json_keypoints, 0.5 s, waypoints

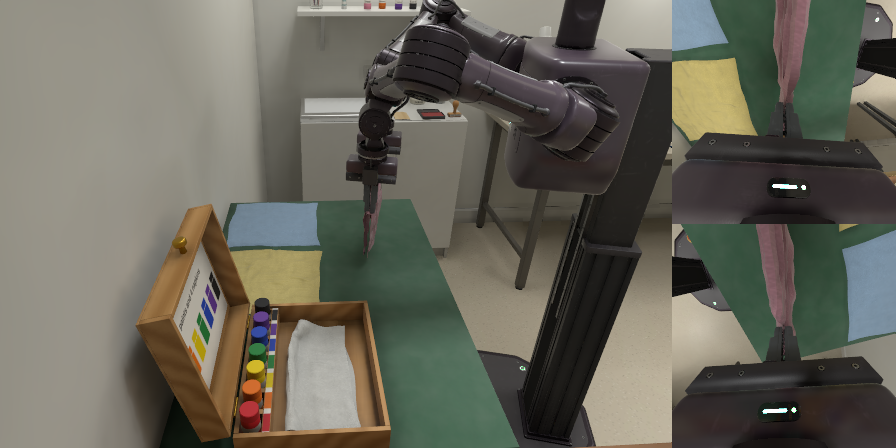R 443 -80 172, 0 -1 -100, 100 4 0, 2. L 435 100 172, 0 0 -100, -100 -4 0, 2. Base. Camera 310 1059 681, 18 -85 -50, -98 -21 1
{"right": {"points": [442.4, -78.8, 291.7, 431.6, -80.1, 171.7, 453.5, -79.3, 171.7]}, "left": {"points": [434.7, 100.0, 291.6, 424.3, 99.4, 171.5, 446.3, 100.2, 171.6]}, "base": [0.0, 0.0, 0.000]}

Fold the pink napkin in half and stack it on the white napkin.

{"right": {"points": [417.9, 19.0, 292.7, 407.4, 19.6, 172.7, 427.5, 17.8, 172.6]}, "left": {"points": [433.1, 197.9, 292.0, 422.7, 199.3, 172.0, 443.4, 197.3, 172.0]}, "base": [-0.1, 0.1, 0.000]}
